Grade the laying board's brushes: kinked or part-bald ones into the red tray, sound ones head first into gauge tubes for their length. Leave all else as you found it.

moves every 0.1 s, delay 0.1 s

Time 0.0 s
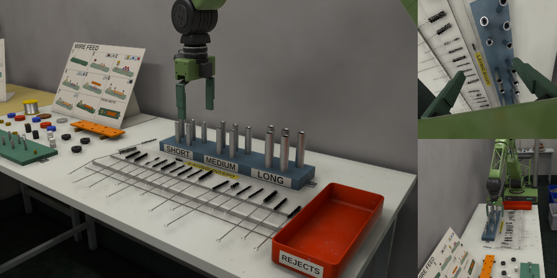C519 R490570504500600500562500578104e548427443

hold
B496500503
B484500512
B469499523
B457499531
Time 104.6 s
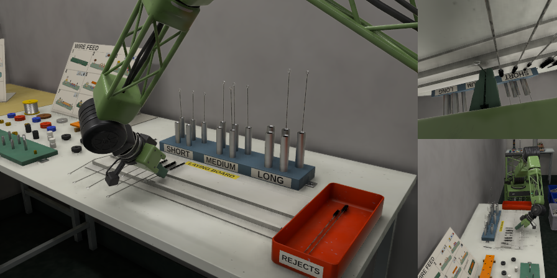C519 R472601473543571556422498563000e515471405

R504475513512520516500
R504474517516527521500
R505474519518531524500
R505477519518532525500
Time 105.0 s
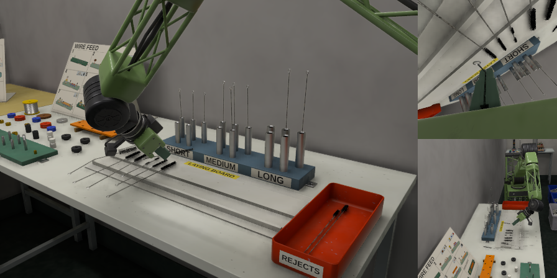C519 R474590480543571555452466581000e520465407

R505478520519532526500
R506478521519532526500
R505479521519532526500
R505480522519532526500
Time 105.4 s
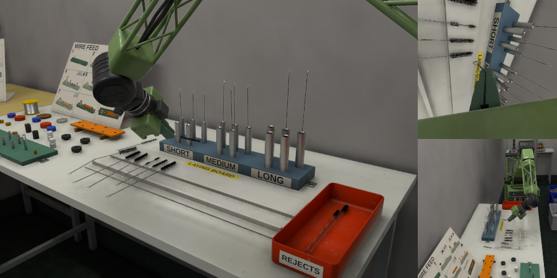C519 R476580488542572555511435575000e525460410

R506481522519532525500
R506481522519532525500
R506481523519531526500
R507481524519531526500
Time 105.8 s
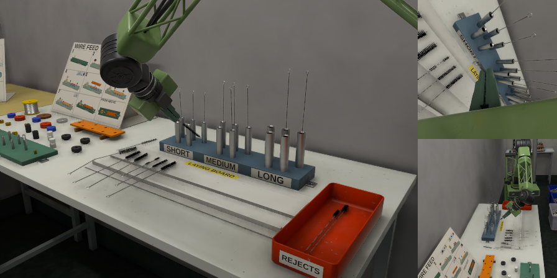C519 R479572498542571556566433535000e530457414

R507482523519532526500
R506484524519532526500
R508483525519532526500
R508485523518530524500
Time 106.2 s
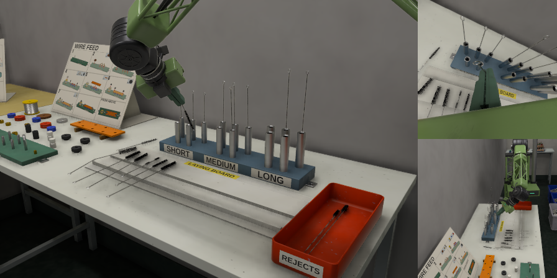C519 R482564508542571557591463480000e535455418

R507488521516527522500
R506493517512521517500
R505496511508513510500
R502499505504506505500
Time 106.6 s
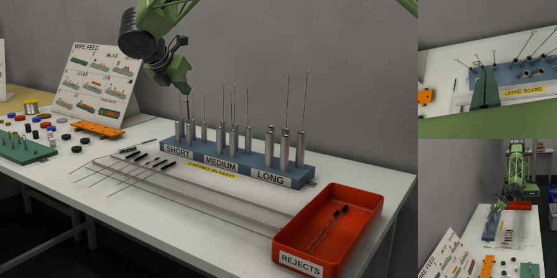C519 R486560517542571556582496443000e538454422

hold
hold
hold
R500502500
R500506500500501500500
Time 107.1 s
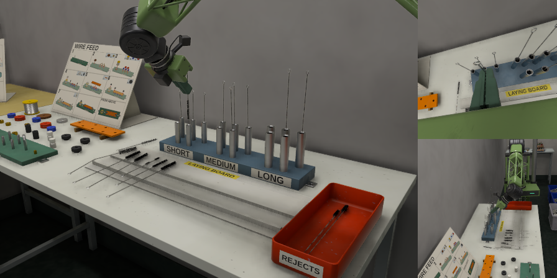C519 R486560517542571557580500441000e539454423

R500512500
R500517500
R500521500
R500523500
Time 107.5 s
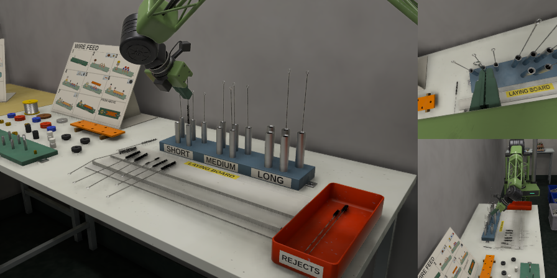C519 R486564517543571556580500440000e537457424

R500523500
R500522499
R500519500
R500515500500500500510
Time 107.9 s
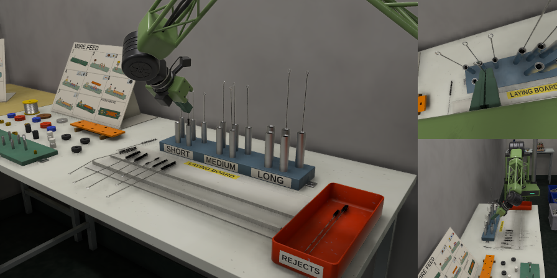C519 R486574517543571556580500440000e534461426

R500508500500500500508
R500503500
hold
hold
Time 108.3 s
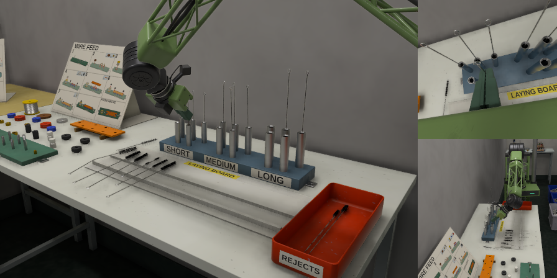C519 R486578517543571557580500440000e533464427

hold
hold
hold
hold
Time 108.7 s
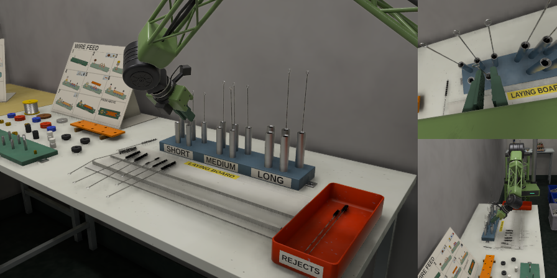C519 R486578517543571556580500440014e533464427

R498499497
R496498494499498499500
R492498488496494495500
R489498483493488490500
R487500477489479483500
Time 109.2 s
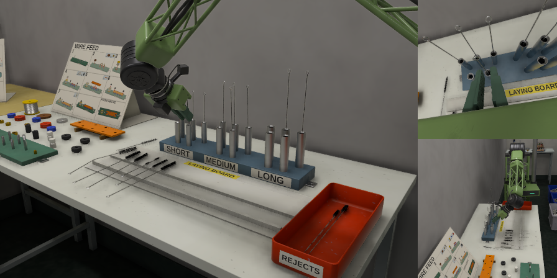C519 R484578515543571556582496443014e532463425

R487501474485473478500
R487504475483470475500
R488505476482469475500
R489506477482469475500
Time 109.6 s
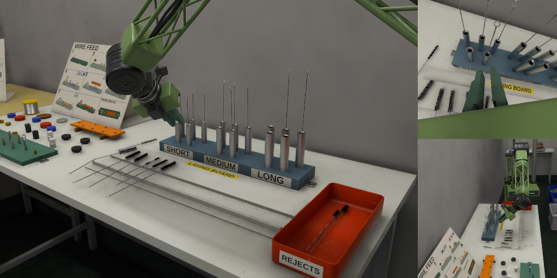C519 R478578504542570557590461481014e528463419

R489506477482470475500
R488508477482470474500
R489508477482469474500
R489508477482469475500
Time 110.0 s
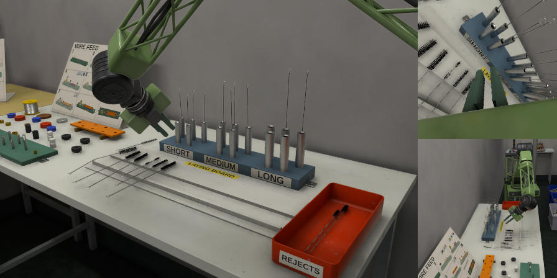C519 R473581494542570557565432535014e524464414

R490508478483469475500
R490509478483469475500
R490510477482469474500
R490511478482469474500
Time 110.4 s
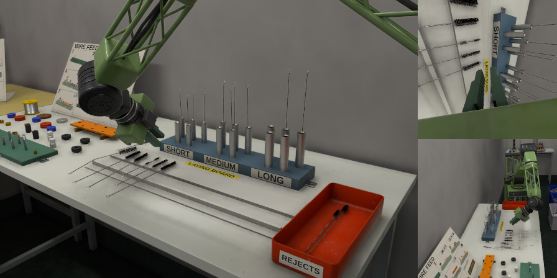C519 R468585484541570558512432573014e520465408

R490512478482469475500
R491511478482469475500
R491512479483470475500
R491513480484472476500
